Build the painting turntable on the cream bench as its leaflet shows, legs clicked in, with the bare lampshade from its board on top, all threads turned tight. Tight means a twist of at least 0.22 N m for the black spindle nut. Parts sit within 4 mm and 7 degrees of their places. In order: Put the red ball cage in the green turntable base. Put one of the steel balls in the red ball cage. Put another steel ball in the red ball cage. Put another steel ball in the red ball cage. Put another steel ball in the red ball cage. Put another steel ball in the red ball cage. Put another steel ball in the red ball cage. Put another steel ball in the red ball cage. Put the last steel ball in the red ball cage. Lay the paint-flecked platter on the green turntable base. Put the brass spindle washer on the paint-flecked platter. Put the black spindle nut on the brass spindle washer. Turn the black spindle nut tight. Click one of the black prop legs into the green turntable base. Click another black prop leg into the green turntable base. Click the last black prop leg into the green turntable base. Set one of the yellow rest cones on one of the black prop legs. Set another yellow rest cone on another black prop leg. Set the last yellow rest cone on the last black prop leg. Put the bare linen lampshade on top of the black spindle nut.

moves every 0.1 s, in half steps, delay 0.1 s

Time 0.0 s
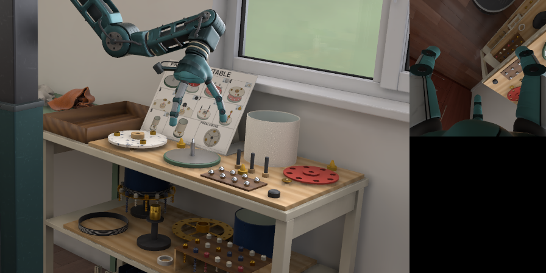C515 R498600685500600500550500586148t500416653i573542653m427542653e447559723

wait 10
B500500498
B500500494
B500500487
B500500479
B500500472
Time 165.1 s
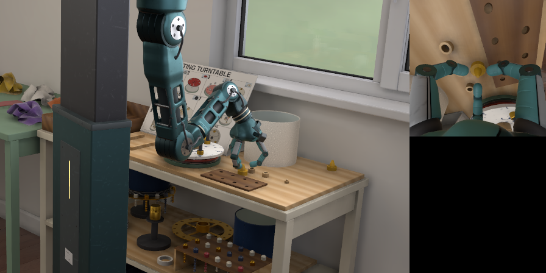C515 R540658763500600500400500499037t500473636i523513636m477514637e487628714

R500522500t500504500i496498500m504498500
Rt500503500i496498500m501499500
Rt500501499i496498498m504498498
Rt500507495i488493492m512493492
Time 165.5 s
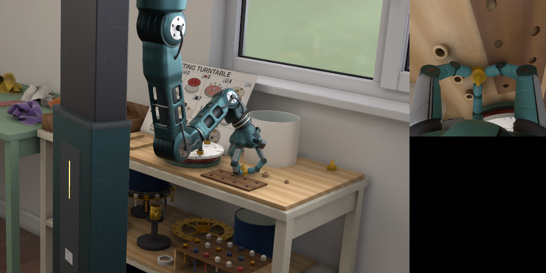C515 R540662763500600501400500499029t500478637i520511637m480511637e486629713

Rt500512491i482489486m519489485
R500498502t500513491i481489485m520489484
R498484502m519489485
R494464506498498500500
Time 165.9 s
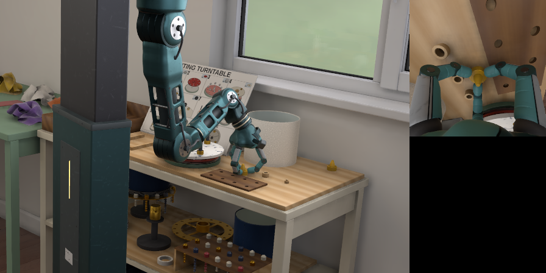C515 R540662763500600500400500499027t500479635i519511635m481511635e486629713

R479442521498490500500
R461428540500482500500
R447428551500478500500
R440432556500474500500
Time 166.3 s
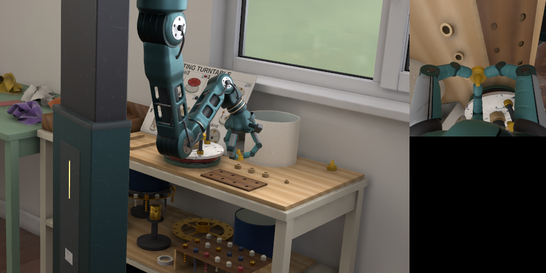C515 R533648770501600500401501488027t500479635i519511635m481511635e488627720

R436434558500472500500
R434438560500472502500
R428444558500470502500
R422454555500468502500
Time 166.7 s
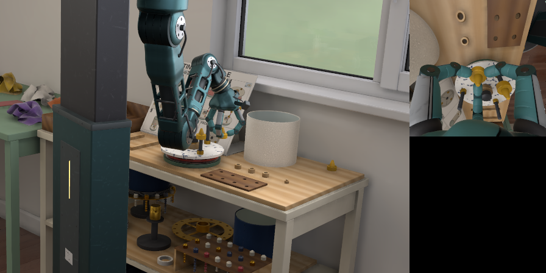C515 R519635782501600500405501468027t500479635i519511635m481511635e487623731

R413464549500468500500
R407476542500466500500
R400488536500466502500
R398498530500466502500
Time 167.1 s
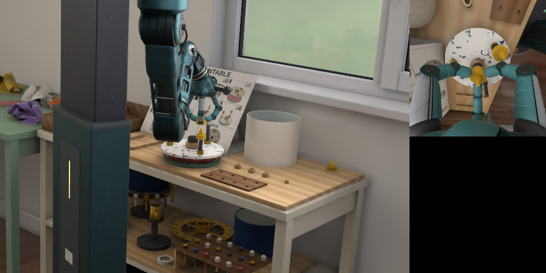C515 R502630790501600500414501449027t500479635i519511635m481511635e482621737

R400508526500468502500
R410514525500470502500
R439520516500480502500
R469522508502488500500
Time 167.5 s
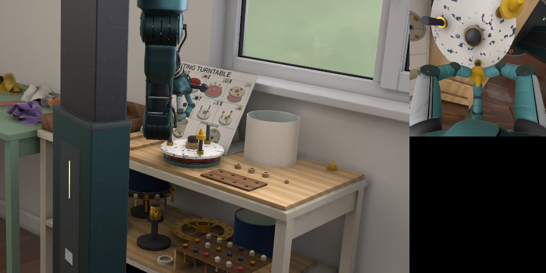C515 R482632796501600499428500430027t500479635i519511635m481511635e472621737

R490516501
R498506500
hold
hold
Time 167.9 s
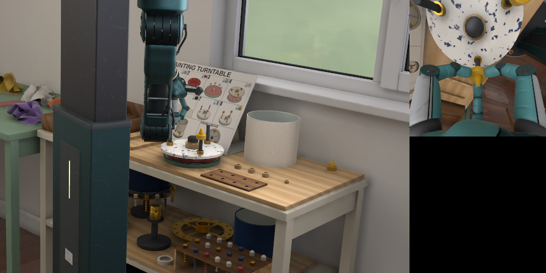C515 R480634796501600500430501429027t500479635i519511635m481511635e472622736

R500502502500500502500
hold
R502506500500500502500
R502510500
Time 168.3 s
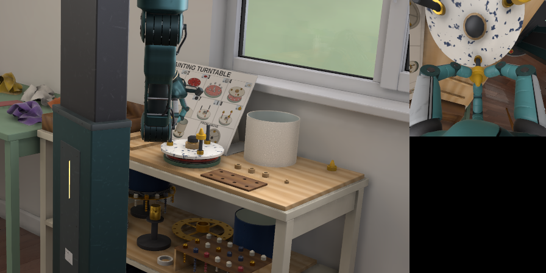C515 R480635797500600500430500429027t500479635i519511635m481511635e472622735

R500516500
R500516500
R500516500
R500512500
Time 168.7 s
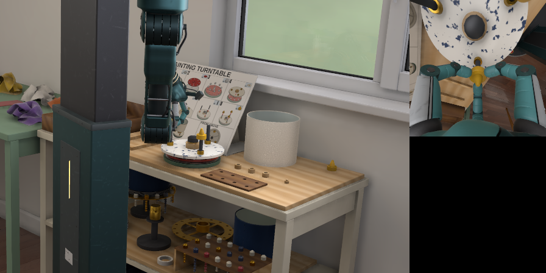C515 R480638797500600500430500429027t500479635i519511635m481511635e473623733

R500508500
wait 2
R500502500t500506497i489494494m511494494
R500500500t500500501i499500500m501500500
Rt500499500i501500500m499500500
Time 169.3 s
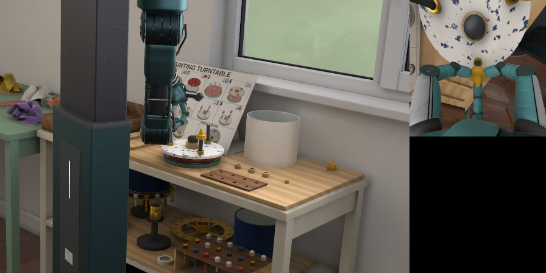C515 R480639797500600500430500429027t500479635i519511635m481511636e473623733

R500496500t500498500i501501500m499501500
R500482500t500498499i502501499m498501499
R502466500t500497500i502501500m498501500
R510454499500502500500t500497500i503501500m498501500
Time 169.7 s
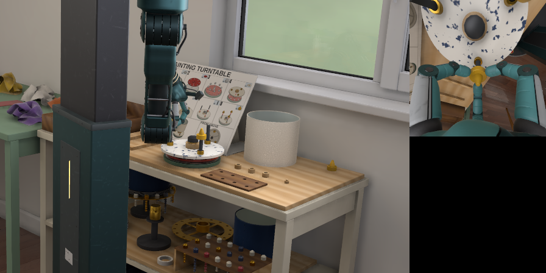C515 R480636797500600500430500429031t500476635i521512635m479512636e473623734

R526452498m498501500
R554468497502506498500m498501501
R582488495502510498500t500499501i501500501
R599498494504512498500
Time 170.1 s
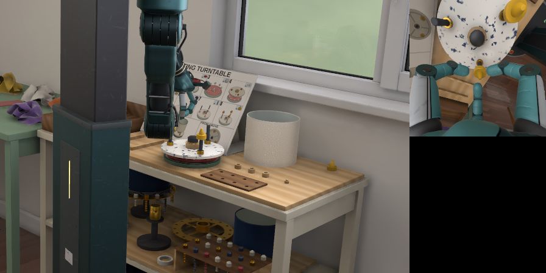C515 R488629796500600501428501431036t500474636i523513636m477513636e475620739

R605500494504512498500
R605500492504512496500
R601502494504510496500
R582512495504508498500
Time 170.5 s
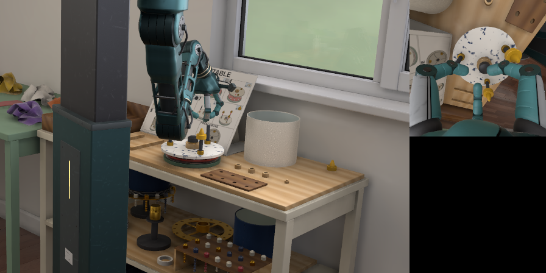C515 R512629795502600504422504438038t500473637i524514637m477513637e486620738

R558522498502506498500
R532532498502504498500
R512536499
R502526498
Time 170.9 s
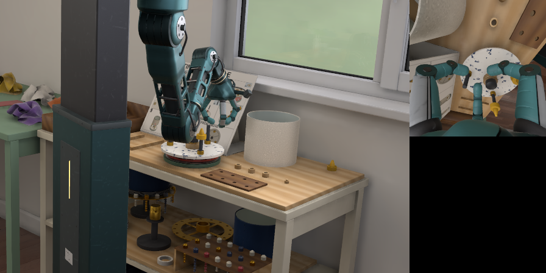C515 R521635794502600505420505440038t500473637i524514637m477513637e488622734

hold
hold
hold
R500504500
R500518500e500518500
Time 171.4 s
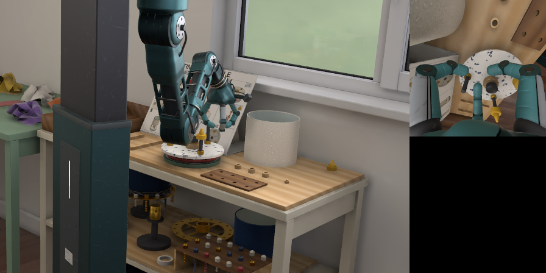C515 R521636794503600506420506441038t500473637i524514637m477513637e488622733

R500534500e500536502
R500546500e500546502
R500542500e500544502
R500532500e500534502
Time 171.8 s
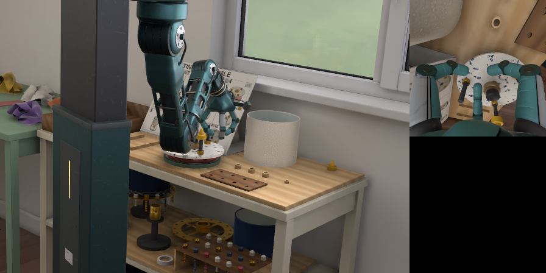C515 R521644794503600506420506441038t500473637i524514637m477513637e488628733

R500514500
R500502500
hold
hold
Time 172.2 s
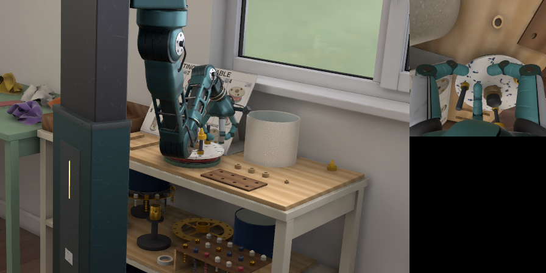C515 R521646794503600506420506441038t500473637i524514637m477513637e488633733

hold
R511502487500502500500
R526502470500504500500
R547502449502508498500
R562502434504510498500
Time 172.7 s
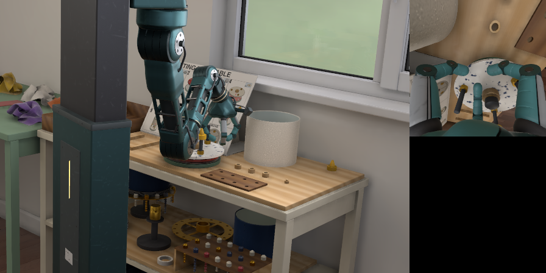C515 R523647791503600506419506442038t500473637i524514637m477513637e489633731

R575504426504510498500
R582504433504512498500
R593504450502514496500
R600502468502514496500
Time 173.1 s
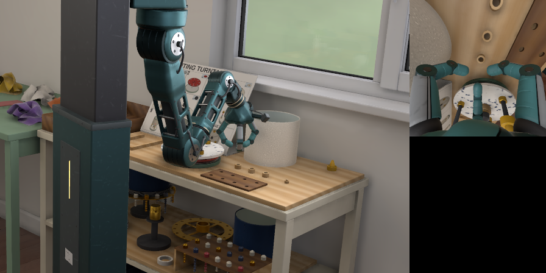C515 R538647778504600509415508448038t500473637i524514637m477513637e493635723

R605500480502514496500
R607500489504514498500
R609500491504514498500
R609500491504514496500
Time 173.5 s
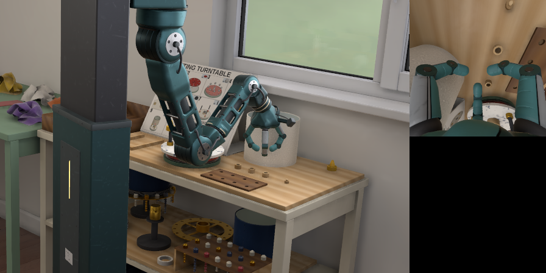C515 R560648773506599510410510457038t500473637i524514637m477513637e502633723

R607498491504514496500
R607500495502514496500
R606502503502512496500
R603506516504512496500
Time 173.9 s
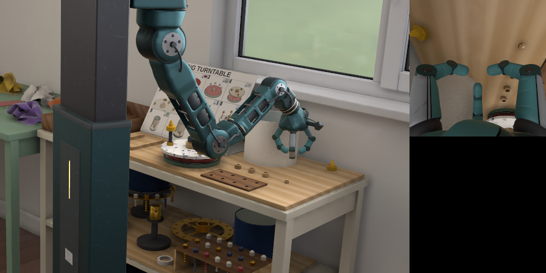C515 R585648771509599511406512468038t500473637i524514637m477513637e518624726

R596512536504508494500
R589518556504506494500
R580522569504504496500
R572522571504504496500
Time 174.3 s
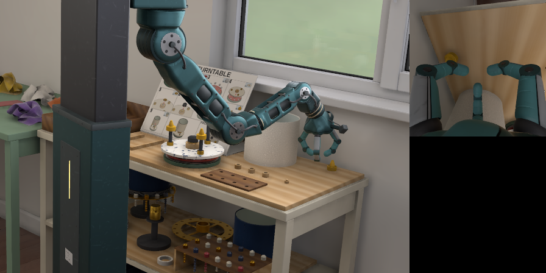C515 R605651779511598514405514473038t500473637i524514637m477513637e530612733

R553520557504502496500
R534518538
R515510521502500496500
hold
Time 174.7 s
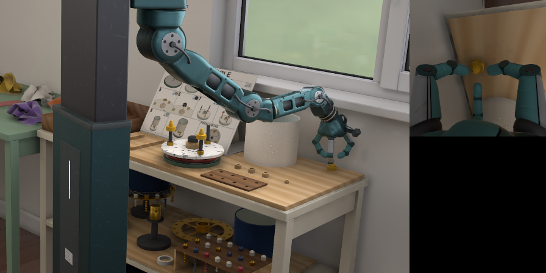C515 R615655788512598515404515475038t500473637i524514637m477513637e536601738

hold
R498502502
R500504502
R500516502
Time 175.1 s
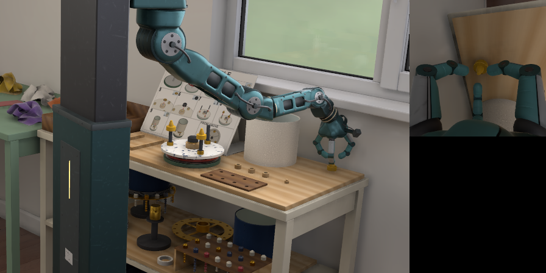C515 R615655789513598516405517475038t500473637i524514637m477513637e536601739

R498526500t500503500i497499500m503499500
R498534500t500506500i496497500m504497500
R500534500
R500522500t500504500i496497500m505497500
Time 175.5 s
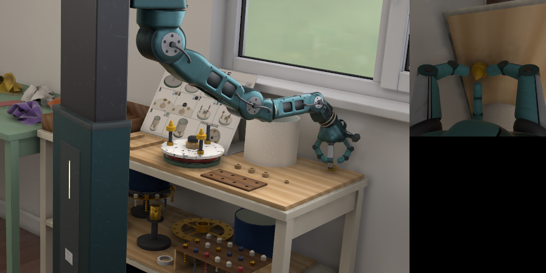C515 R615660789513598515405517475033t500476637i522513637m479512637e536601739

Rt500503500i496497500m504497500
Rt500500499i497498498m503498498
R498504500500500500500t500506495i489494492m511494492
Rt500512491i482490485m518490485
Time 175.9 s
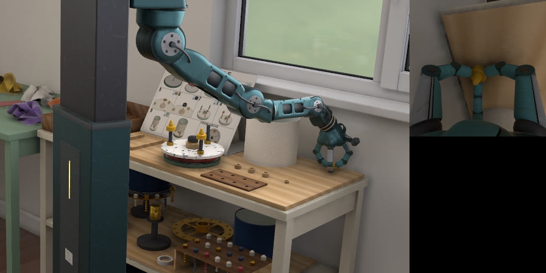C515 R615662789514598516405517475027t500478636i519511637m481511637e536600739

R500500500t500514491i480488484m519489484
R496488498m519489485
R490474495
R475462484
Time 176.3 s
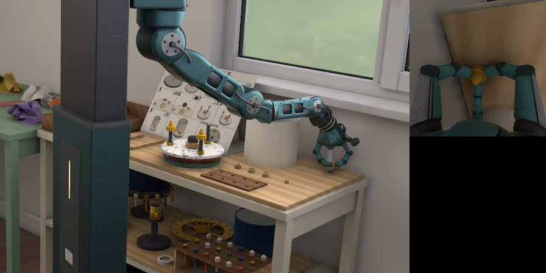C515 R615661789514598516405517475026t500479636i519511636m482510636e535603738

R458456473
R440452462
R427446453
R417442451
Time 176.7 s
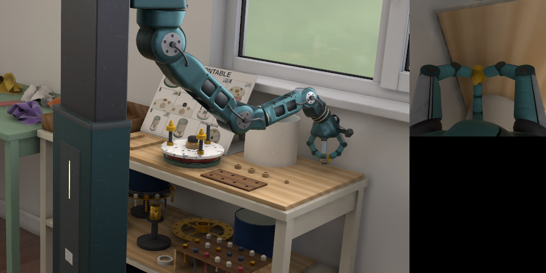C515 R607653784514598516405518475026t500479636i519511636m482510636e528613734

R409444452
R402448460
R396454467
R393462479
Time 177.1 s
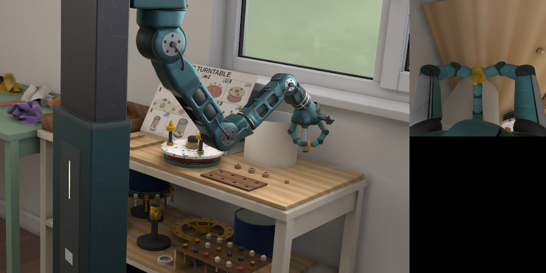C515 R586640774515598516405519475026t500479636i519511636m482510635e515625728

R388470491
R387478507
R386484523
R391490537
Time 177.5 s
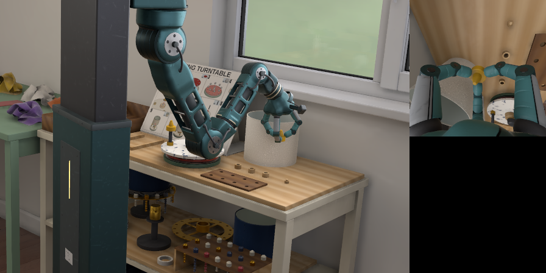C515 R563634773515598516405518475026t500479636i519511636m482510635e504630728

R395494550
R398496558
R400500562
R402500564i480488483m518489486
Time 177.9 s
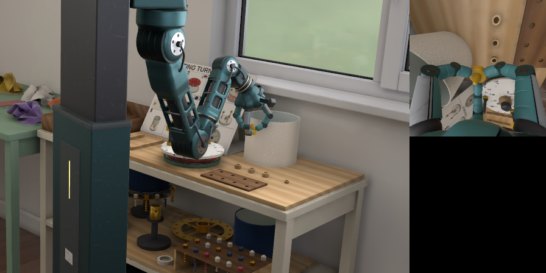C515 R541633783514598516405518475026t500479636i519511636m482510635e494631734

R404500568
R409500573
R415500579
R429502574
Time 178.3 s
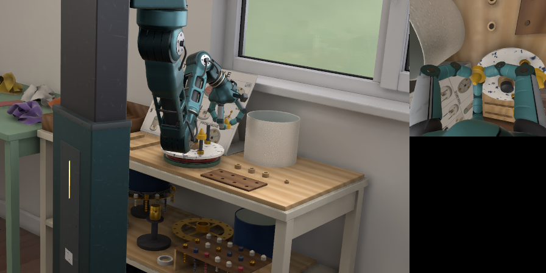C515 R523633796514598516405518475026t500479636i519511636m482510636e487629740

R448506557
R470506534t500514490i481487483m518489486
R487502515i481487483m518489486
Ri481487483m518488486
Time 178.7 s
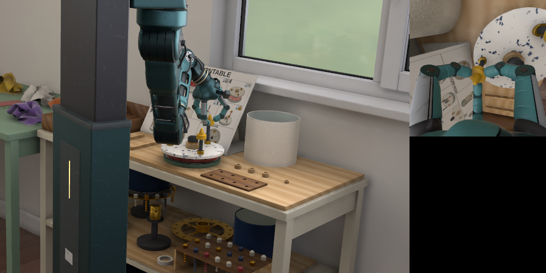C515 R512634808514598515405517475026t500479636i519511636m482510636e481626747

Ri481487483m518488487
Ri481487483m518488487
R502502500498500498500i481487483m518488487
R500502500492500494500i481487483m518488486
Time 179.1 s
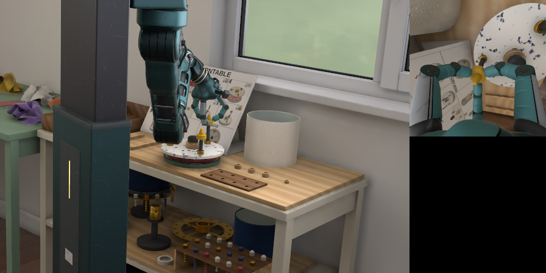C515 R511634808514598516405517475026t500479636i519511636m482510636e481626747

R500504500488500493500i481487483m518488486
R500508500i481487483m518488487
R500512500i481487483m518488487
R500516500i481487483m518488487
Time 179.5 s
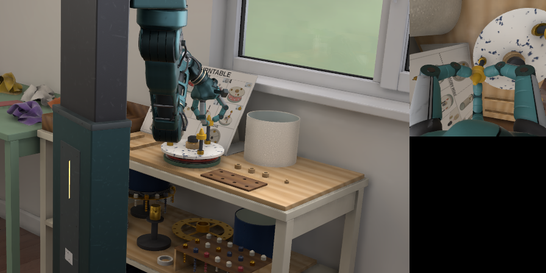C515 R512635808517598510405519474026t500479636i519511636m482510636e480625748

R500516500i481487482m518488486
R500514500i481487482m518488486
R500512500i481487482m518488486
Ri481487483m518488486
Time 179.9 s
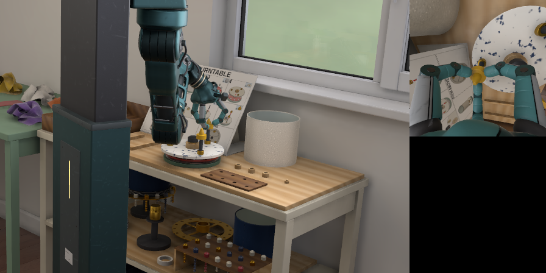C515 R512638808517598510405519474026t500479636i519511636m482510636e480626746

Ri481486483m518488486
Ri481486483m518488487
Ri481486483m518488487
Rt500508495i488492491m511493493
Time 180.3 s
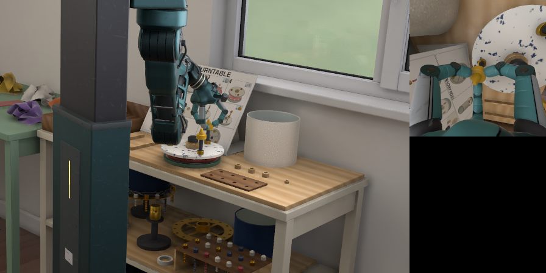C515 R512639808517598511405519474026t500479636i519511636m482510636e480626746

R500502500t500501500i499499500m501499500
Rt500499500i501500500m499500500
R500500500t500498500i502501500m499501500
R500492500t500497500i502501500m498501500
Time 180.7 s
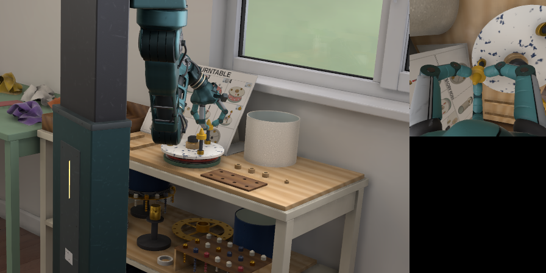C515 R511638808517598510405519474027t500479636i519511636m482511636e480626746

R500472500t500497500i502501500m498501500
R510458501500502500500t500496500i503502500m496502500
R530454500500508502500m496502500
R556456501498514506500
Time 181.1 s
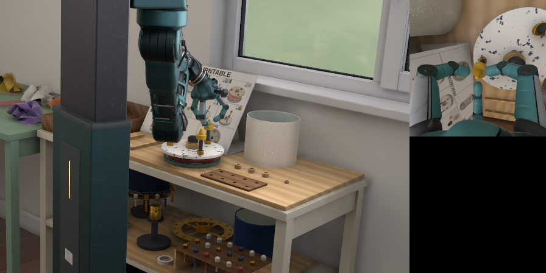C515 R513633808517598510405519475034t500474636i522513636m479512636e482623750

R586458503497522510500
R606462503497526512500
R616464503495528512500
R616468503495530512500
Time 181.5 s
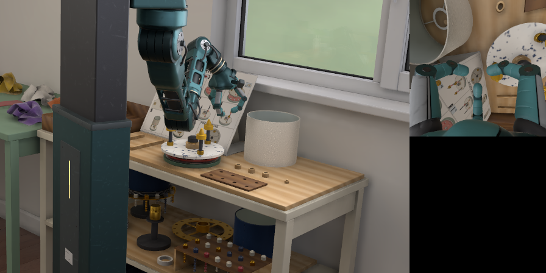C515 R531624809511599506401512490037t500473636i523513636m476514636e496613759

R616470503497530510500
R612474501497530510500
R610478501497528510500
R592490502498522508500
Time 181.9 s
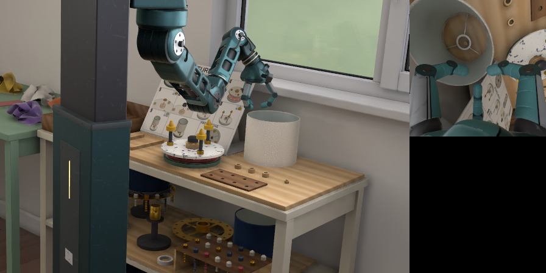C515 R555618809503600501401503512037t500473636i523513636m476514636e512598763

R558506502500514504500
R526514502502508502500
R508510500
R502502500500500498500
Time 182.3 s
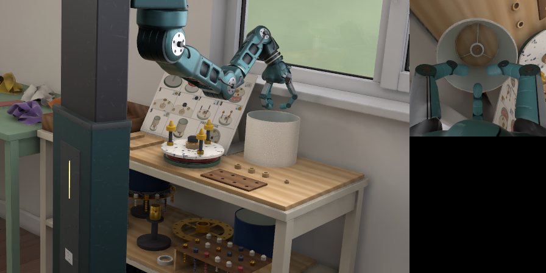C515 R566619809499600500402499521037t500473636i523513636m476514636e517592763

hold
hold
Rt500497502i503501502m498501502
Rt500480510i517510510m483510510
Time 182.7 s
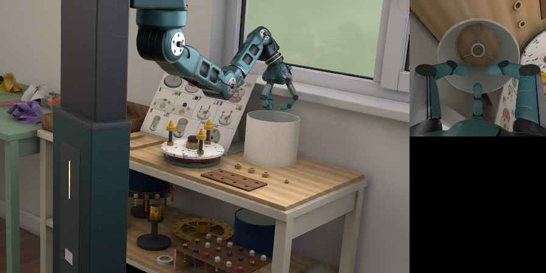C515 R566620809500600500402500521038t500473636i524514637m476514637e517593764

Rt500451512i543525513m457525513
Rt500435502i556533504m443533504
Rt500440489i551529493m449529493
Rt500464487i533519488m468519488
